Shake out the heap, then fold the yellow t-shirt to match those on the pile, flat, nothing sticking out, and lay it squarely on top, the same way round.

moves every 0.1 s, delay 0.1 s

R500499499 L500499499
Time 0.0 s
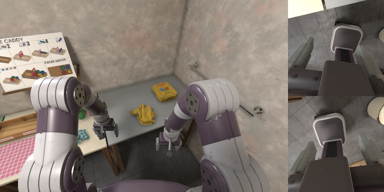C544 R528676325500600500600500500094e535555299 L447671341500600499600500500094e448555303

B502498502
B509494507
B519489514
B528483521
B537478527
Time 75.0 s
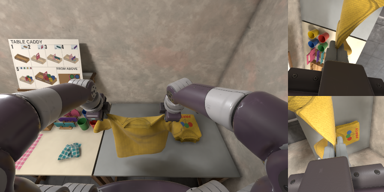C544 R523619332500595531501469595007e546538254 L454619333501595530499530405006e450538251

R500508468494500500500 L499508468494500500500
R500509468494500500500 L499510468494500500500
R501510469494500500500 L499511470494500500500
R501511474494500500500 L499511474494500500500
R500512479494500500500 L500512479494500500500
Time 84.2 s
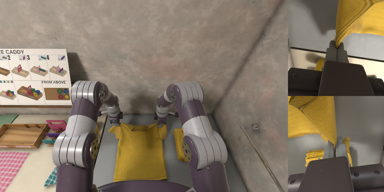C544 R524687368500600500501500600007e533576324 L454687368500600500499500400005e452575325

hold
hold
hold
hold
hold
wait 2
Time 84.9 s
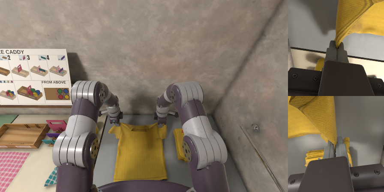C544 R524687368500600500501500600007e533576324 L454687368500600500499500400005e452575325

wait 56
R500501501500500498500 L500501501500500501500
R501504503500500495500 L501504503500500503500
R501508504500500493500 L501507506500500504500
R501510505500500491500 L501509508501500505500
R501511506500500490500 L500511508501499506500
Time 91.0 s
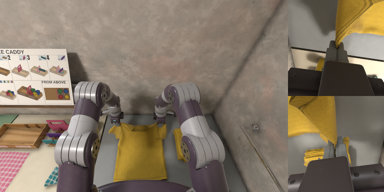C544 R524689369506600500501500600007e531578325 L454689370497600500499500400005e454577326

R501511507500500490500 L500512508500499506500
R502512507500500489500 L501512508500500506500
R502513507500500489500 L501512508501500506500
R502513507500499491500 L500512508501500505500
R501513507501499493500 L500513509500500504500
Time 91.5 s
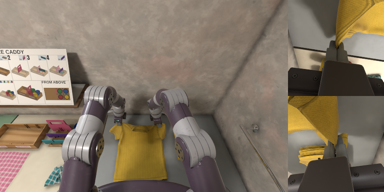C544 R524696373526596499501501600007e523591329 L454696375485599500499500400005e458587330

R501514508501500495500 L501514509500500503500
R500515509501500497500 L501515509501500502500
R500516509 L501515510501500501500
R500516509501500499500 L501516510501500501500
R501516509501500499500 L501517509500500501500
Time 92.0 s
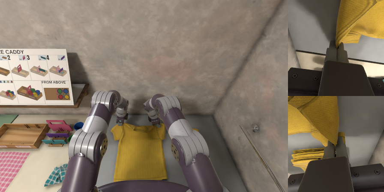C544 R525705378533595500501500600007e521602332 L455704381481598500500500400005e460598334

R501516509501500499500 L500517509500500501500
R501517508501500499500 L500516510501500501500
R500517508502500499500 L500516509501500501500
R500516508 L500516508
R500516508 L500516508
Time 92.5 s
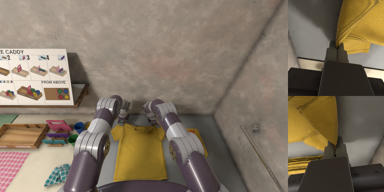C544 R525714383535594502501498600007e521615333 L455714386479598500500500400005e460610336

R501513506501500500500 L500513507
R501510504 L501509504
L501504502
hold
R500499499501499500500
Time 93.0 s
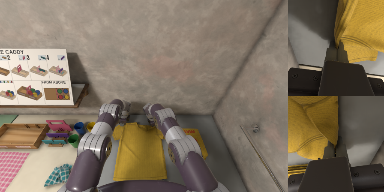C544 R525719386535594502501497600007e521622333 L455720389479598500500500400005e460617337

hold
hold
hold
hold
hold
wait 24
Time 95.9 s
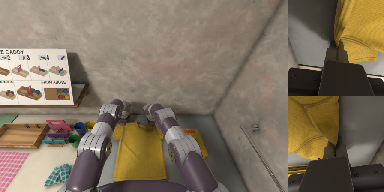C544 R525719386535594503500496600007e521621333 L455719389480598500500500400003e460617337

hold
hold
hold
hold
hold
R501499499501503501500
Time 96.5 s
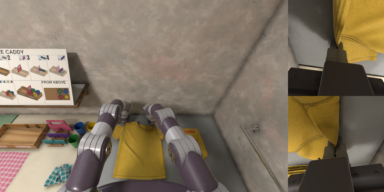C544 R525719386535594503500496600007e521621333 L455719389480598500500500400003e460617337

R502499499502506502500
R503499499503509504500
R504499499504512505500
R504499499504513504500
R504499499504514504500
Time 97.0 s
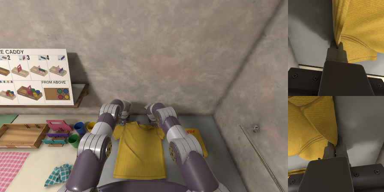C544 R526719387530595503516492598007e524619334 L455719389480598500500500400003e460617337

R503499500504514505500
R504499500504513505500
R504498500504513505500
R503498500504513504500
R503499500504513504500
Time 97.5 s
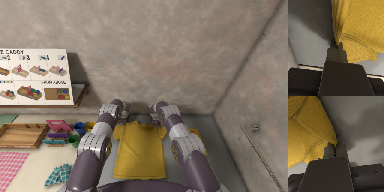C544 R528719387522597504540488591007e527617335 L455719389479598500500500400003e460617337

R504499500504513504500
R503499500503511504500
R502499500502508503500
hold
R501499499
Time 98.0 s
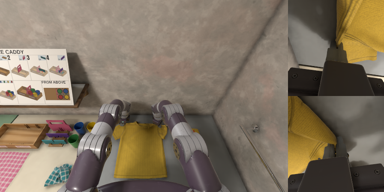C544 R529719388517598505557486581007e530615335 L455719389479598500500500400003e460617337

hold
hold
hold
hold
hold
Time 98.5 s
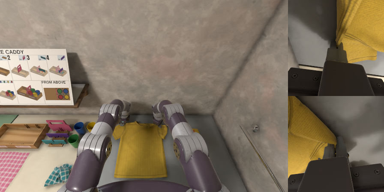C544 R529720388517598505557486581007e530615335 L455719389480598500500500400003e460617337

hold
hold
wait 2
R501499501501500500507 L500498500500500500511
R502499503501500500528 L500498502500500500532
R504498504500500501500 L500498503501500499500
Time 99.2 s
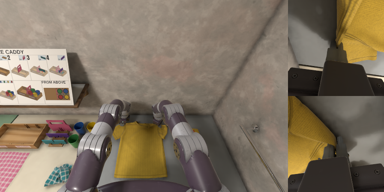C544 R529720388517598505557486581029e530616335 L455719389480598500500500400003e460617337

R504494503500498502505 L500495502501500498538
R503482501500495504500 L499483500502500496500
R502471499500494505504 L498471498503500494518
R503466498499495506500 L497466497503500493500
R505469495498496505503 L496468495501500493503
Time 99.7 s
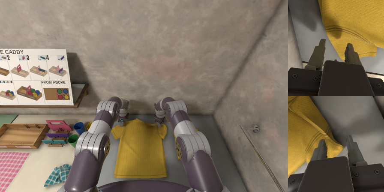C544 R531711389511599506552489585044e534606335 L454711390486599504500504400044e457606336

R508473492498498504500 L492472491499500494500
R511475488498499504503 L489475487498501495503
R513477482497500504500 L486478482497501495500
R515479479497500504500 L484480479497500496500
R514484480498500503500 L485484481498500497500
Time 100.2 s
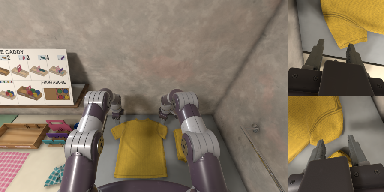C544 R536698384503600503550496586050e540591332 L449698384497600502499502400050e450591332

R512489485498500502500 L489488486498500497500
R507495492 L494494492
R502498497 L498498497
hold
R500499499
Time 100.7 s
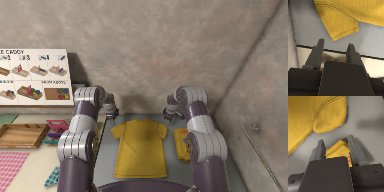C544 R540694379500600501550499586050e542587330 L445694380500600500499500400050e447587331

R500499497 L500499498500499500500
R497499493500502500500 L499499499500496500500
R492499487500503500500 L498500500500492500500
R487499480500504500500 L497500500500488500500
R483499475500506500500 L497501500500484500500
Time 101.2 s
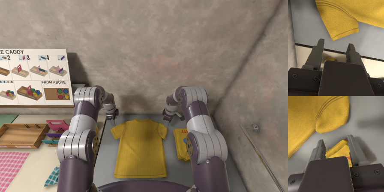C544 R538695376500600501553499585050e540584329 L444695380500600500507500400050e446587331

R481499472500506500500 L497502500501482500500
R481499472500506501500 L496502499501482500500
R480500473500506501500 L496502499500482500500
R479500474500507500500 L497502500500482500500
R479500474499507500500 L497503500500482500500
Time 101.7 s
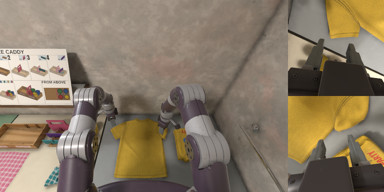C544 R528695362500600501562499578050e533578324 L443696380500600500539500408050e446589332

R479500474499506500497 L497503500500482500497
R479501475500506500500 L497503500500482500500
R478501475500506501500 L497503500501482500500
R477501476499507501500 L497503499501482500500
R477500476499507500500 L498503499500482500500
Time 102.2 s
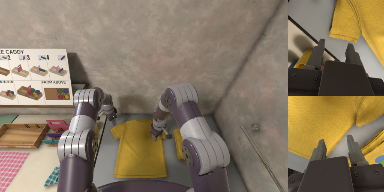C544 R516696349500600501571499570047e525575319 L441698381500600500567500426047e445591332

R477501476500506500500 L498504500500482500500
R476501477500506501500 L497504500500482500500
R476501477500506501500 L497504499501482500500
R476501478500506500497 L498504499501483500497
R475502478499507500497 L498504499500483500500
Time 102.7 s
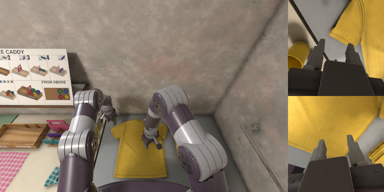C544 R504696337500600501579499561045e514574314 L439701381500600500588500452047e444593333

R475502480500508501500 L498505499500482500500
R474503480500509501500 L498505499500482500500
R474505480500510501500 L498505499500482500500
R473507480500511501500 L498505499501482500500
R473508481501511501500 L499506498501483500500
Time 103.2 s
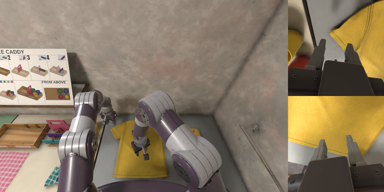C544 R491698327500600501587499549044e506575309 L438704381500600499598500480044e443596334

R472509481501510501500 L499507498500483500500
R471511481501510501500 L498508498500482500500
R471512482500511501500 L498507498500482500500
R470513482500511501500 L499508498500482500497
R469514483501511501500 L499508499501482500497
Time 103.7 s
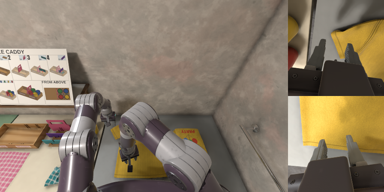C544 R474705317500600502596499529044e492583300 L437708381500600499599501516044e442600335

R471514484501510501500 L499508499501483500500
R482508490500506501500 L499504498500490500500
R494502496 L500501498500496500500
hold
hold
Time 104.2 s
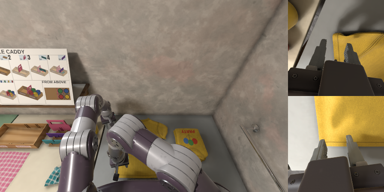C544 R464709312500600503598500518044e486587297 L436712381500600500594500535041e442602335

R501499499500500500497
R492504495501503500500 L500501499500496500500
R479510489501507500500 L500505499500489500500
R475512487501508500500 L499507498500486500500
R478510489500507501500 L499505498501488500500
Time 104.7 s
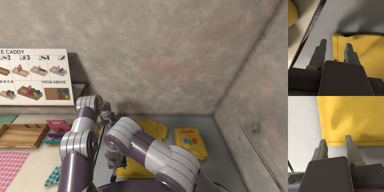C544 R459712309500600503599500512041e482592293 L436713380500600500590501545041e442603335

R487506493500505501500 L500503499501493500500
hold
R501499499 L501499499
hold
hold
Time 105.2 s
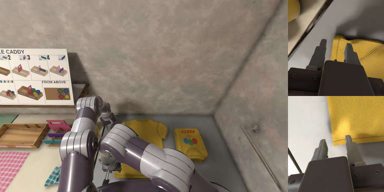C544 R454714308500600503600500506041e480594292 L435715380500600500585500552041e441604335

hold
hold
R502500499499500501500
R502501499497501502500
R502501499495502502500 L501500500
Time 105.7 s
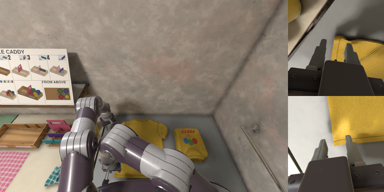C544 R455714308499600502600501506041e481594293 L435715380500600500585500552041e441604335

R502501498494502503500
R502502498494502504500 L501500499
R501502499494502504500 L501501499
R500503499495502503500 L502503498
R501506498496502502500 L503506497
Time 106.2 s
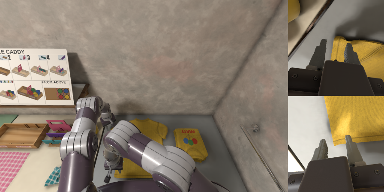C544 R455716307493599492600507502041e483596297 L435716380500600500585500552041e441605335

R500510498 L504509496500499500500
R500512498 L505512496
R500510498 L505511496500499500500
R500507498 L504508497500499500500
R500503499
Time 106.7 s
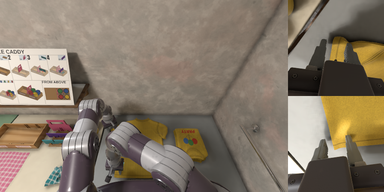C544 R455721307492599489600508500041e483600298 L437721379500600500585500553041e442608336

R501501499
L501499499
hold
hold
R500500499 L501500499
R500501499 L500502499
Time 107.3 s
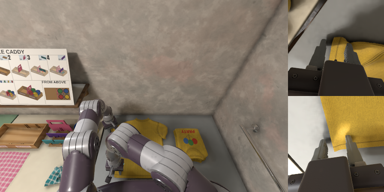C544 R454722306492599489600508500041e483601298 L437722379500600500584500554041e442609336

R501502499 L500502499
R501502499 L501502499
R501502499 L501501499
R501502498500500501494 L501501499500500500493
R502502498 L502501500
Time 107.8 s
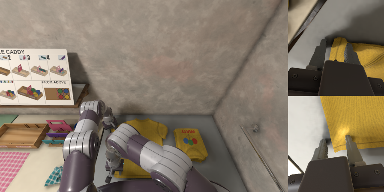C544 R454723307492599490600508500035e482602298 L437724379500600500584500554036e442611336

R503502499500500500493 L503500501500500500491
R505502499 L504499501
R505502499500500501492 L504499501500500500493
R505502499 L504501502
R505502499500500500493 L504502502500500500493
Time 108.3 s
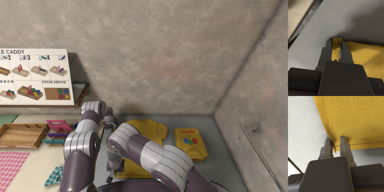C544 R456723307491599490600509500020e483602299 L439724380500600500584500554020e443612337

R506502499 L504502501
R505502499499500500496 L504502501500500500495
R505502499 L504502501
R506502499500500500495 L504501501500500500495
R506502499 L505502501
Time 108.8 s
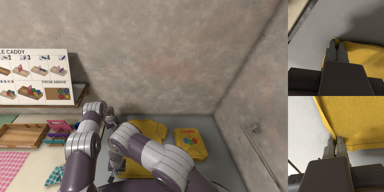C544 R458723307491599490600509500002e484601299 L440724381500600500584500554002e444613337

R505502499 L504502500
L503502499
hold
R503502498
hold
hold
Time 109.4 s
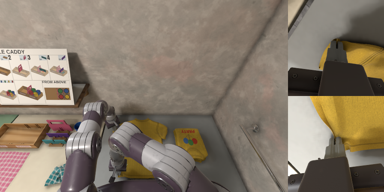C544 R458723307491599490600509500002e484601300 L441724382500600500584500554002e445613337

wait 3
R503500499499500501500 L502496499500501500500
R504498499499500502500 L503489498500502500500
R504494499499500504500 L506481499500503500500
R504490498500500506500 L508476499500504500500
R504489498500501506500 L510475498500505501500
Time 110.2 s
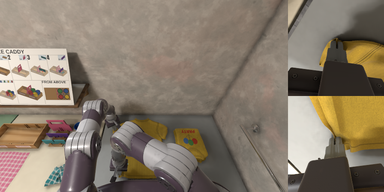C544 R459721306487599489599513500002e488599299 L443719381500600500586500551002e446607336

R505490499499501506500 L512476498500505501500
R506491500499500506500 L514478499499507500500
R508492500500500506500 L517480499499510500500
R509493499500500506500 L520482498500511500500
R510493498500500506500 L522484498500511500500
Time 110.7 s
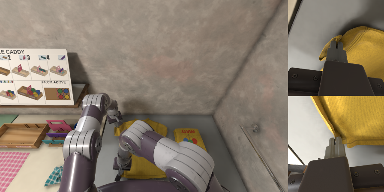C544 R462717306476596489597524499002e497597297 L450708381499600500592501539002e451597334

R510494499500500505500 L524486498500511500500
R510495499500500505500 L524488499500511500500
R510496499500500505500 L524490499500512500500
R510496499501500506500 L525491498500513500500
R510496499500500506500 L526492498500513500500
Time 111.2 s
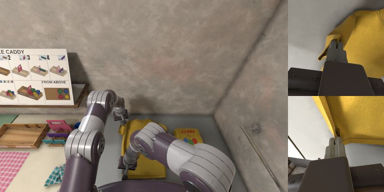C544 R467714306467594489594533499002e507596294 L461702380499600500598501519002e458593333

R511497499500500505500 L527494498499514500500
R511498499500500505500e514501500 L527497498499514500500
R511499499500500505500e512502501 L526499498500513499500
R511499498500500505500e512503502 L526501498501513499500
R510500499500500505500e513503501 L526502498500514500500e507503499
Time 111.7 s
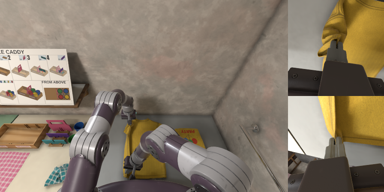C544 R472713307458590489590543499002e515597294 L475700380500600500600500495002e466593331

R510500499500500506500e511504502 L526503498500514500500
R510501499500500506500 L526505499500513500500
R510502499500500505500 L525507499500512500500
R510502499500500505500 L524508498500512500500
R509503499500500505500 L523511498501512500500
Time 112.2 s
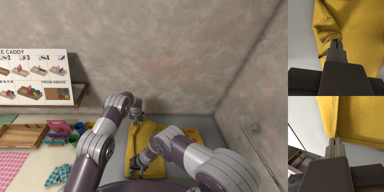C544 R477714307449585489586551499002e521600295 L488703379499600499596501471002e474598331

R509505499500500504500 L522515498501511499500
R507506498500500503500 L518517498500510499500
R506506499500501503500 L515518499500508500500
R505506499e501506509 L512520499500507500500
R504507499e499505509 L510521499501506500500
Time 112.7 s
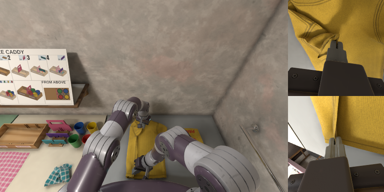C544 R482717307443582489582557499002e524603298 L498712379499600499589500454002e480609331

R502506499e498505506 L506519499501504499500e503513499
R501504499e499504504 L503514499500502499500
Re499502503 L501507499500501500500
L500503499
R500499499
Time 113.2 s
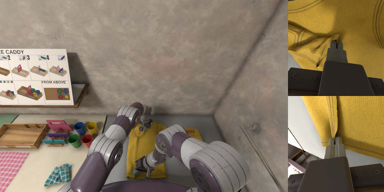C544 R482719307443582489582557499002e523605300 L501719378500600500586500450002e481614332

hold
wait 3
R499500499 L499499499
hold
hold
hold
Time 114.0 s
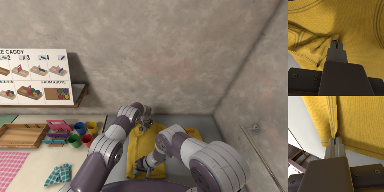C544 R482720307443582489582557499002e523605300 L500719379499600500586500450002e481614332

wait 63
R500499500 L500497500500498500500
R501499500 L501494502500494500500
R502499499e500498505 L502491504500490499500
R502499499e498498507 L502491504500488499500
R502499499e499498506 L502493504501487499500e499501501
R502499499e500499505 L503496505501486500500e500506498
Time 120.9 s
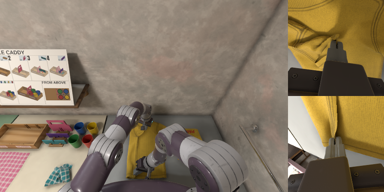C544 R483721307443582489582557499002e523606302 L501718380500600500593500463002e481615332

R502498499e500499504 L503498505500486500500
R502499499e500499505 L503499504500486500500
Re498500506 L503502504500486500500
R501500500 L504505505500486499500
R501500500 L503505504501488499500
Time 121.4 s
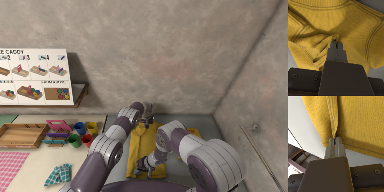C544 R484719307443582489582557499002e522604304 L503717383500600500599500488002e481619332

R501500499 L502503502501492500500
R501500499e498500505 L501502500500496500500
Re499500505
hold
hold
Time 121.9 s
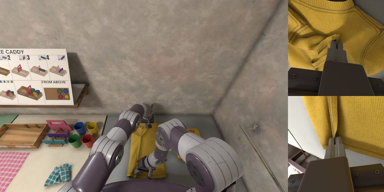C544 R485719307443582489582557499002e522604305 L504718384500600500600500499002e481622331

hold
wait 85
L501498497500502500500
L501497495500505500500
L502496493500509500500
L503496492500511501500
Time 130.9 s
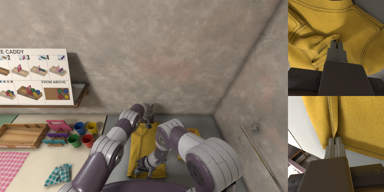C544 R485719307443582489582557499002e522604305 L504718383500600500600500494002e482620331

L504498491500512501500
L504499491500513500500
L504500490500513500500
L504501491500513500500
L504502493500510500500
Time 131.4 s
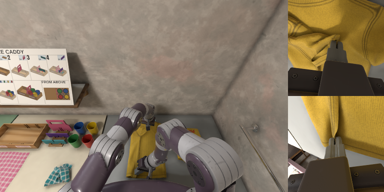C544 R485719307443582489582557499002e522604305 L506718380500600500596500473002e483616330

L503501494500507500500
L501500496500504500500
L500500498
hold
hold
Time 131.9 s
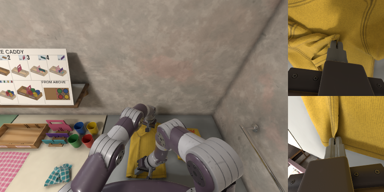C544 R485719307443582489582557499002e522604305 L507719377500600500593500462002e484616330

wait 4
R500498499500500500510 L503499498500500500513
R501496499500500500523 L507497496500500500529
R505488500 L509490495
R510480501501500500504 L508482495501500500504
R516475503501500498500 L505475496
